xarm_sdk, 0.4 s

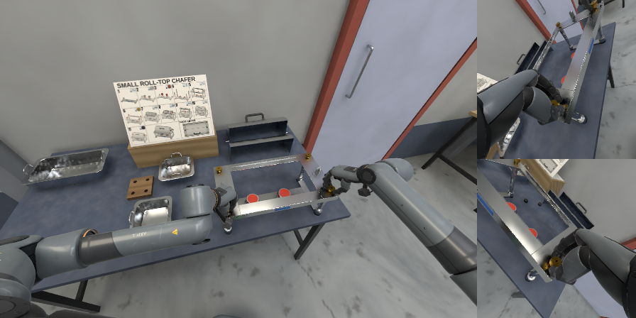R 588 -299 189, -1 0 -100, 80 60 -1, 16, tips 16 33 122, 25 66 124, 6 65 124, -13 40 61. L 455 85 188, 1 1 -100, -92 40 0, 11, tips 19 -36 121, 25 -58 122, 6 -67 124, -13 -40 62. Base. Camera 129 10 779, 70 8 -71, 12 -99 0
right.set_servo_cartesian([588.5, -298.8, 188.7, -179.7, -0.4, 126.9])
right.set_gripper_position(143)
right.move_thumb(15.7, 32.9, 122.1)
right.move_index(25.3, 66.3, 124.4)
right.move_middle(5.6, 64.7, 124.0)
right.move_ring(-13.2, 40.4, 61.1)
left.set_servo_cartesian([454.8, 85.2, 188.5, -179.9, 0.8, -113.7])
left.set_gripper_position(94)
left.move_thumb(19.1, -35.5, 121.4)
left.move_index(24.5, -57.8, 122.4)
left.move_middle(5.6, -67.4, 124.2)
left.move_ring(-13.2, -40.3, 61.6)
base.move(0.0, 0.0, 0.0)

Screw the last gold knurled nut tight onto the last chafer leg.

right.set_servo_cartesian([590.9, -297.3, 189.9, -180.2, -0.5, 81.6])
right.set_gripper_position(17)
right.move_thumb(18.5, 44.9, 118.9)
right.move_index(24.3, 57.7, 122.5)
right.move_middle(5.6, 58.0, 121.9)
right.move_ring(-13.2, 41.4, 57.5)
left.set_servo_cartesian([456.6, 90.7, 187.9, -180.6, 0.5, -159.0])
left.set_gripper_position(4)
left.move_thumb(17.1, -44.6, 119.4)
left.move_index(24.5, -58.1, 122.3)
left.move_middle(5.6, -58.3, 121.7)
left.move_ring(-13.2, -40.8, 57.7)
base.move(0.1, 0.0, 0.0)
